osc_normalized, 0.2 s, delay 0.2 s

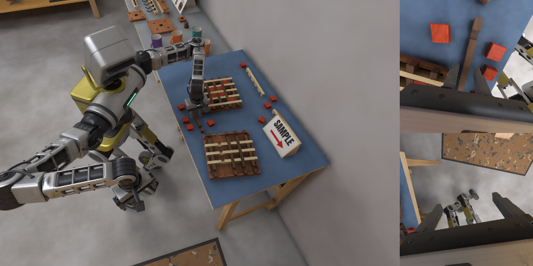R 314 -345 192, 0 0 -100, -50 -86 0, 110. L 341 181 37, 0 0 -100, -77 -64 0, 32. Base. Camera 578 -536 983, -16 54 -83, 94 33 3

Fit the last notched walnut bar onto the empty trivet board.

[0.000, 0.000, 0.000, 0.000, 0.000, 0.000, -1.00, -0.002, 0.000, -0.005, 0.000, 0.000, 0.000, 0.41, 0.000, 0.000, 0.000]
